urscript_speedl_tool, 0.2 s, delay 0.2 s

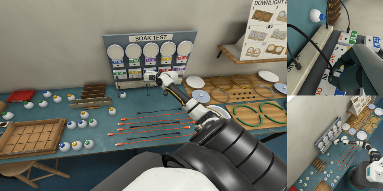R 28 563 645, -9 55 83, -99 0 -11, 0, tips 15 36 124, 16 58 126, 6 45 64, -10 43 56, -22 41 51. Base. Head -36 50. Camera 717, 0 77 64, 100 0 0

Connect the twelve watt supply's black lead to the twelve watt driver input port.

speedl(in_tool([-0.013, -0.003, 0.019, 0.00, 0.00, 0.00]), a=5)
rq_move(255)
set_thumb([0.000, 0.000, 0.000])
set_index([0.002, -0.011, -0.004])
set_middle([0.000, 0.000, 0.000])
set_ring([0.000, 0.000, 0.000])
set_little([0.000, 0.000, 0.000])
set_base([0.000, 0.000, 0.00])
set_head([0.00, 0.00])
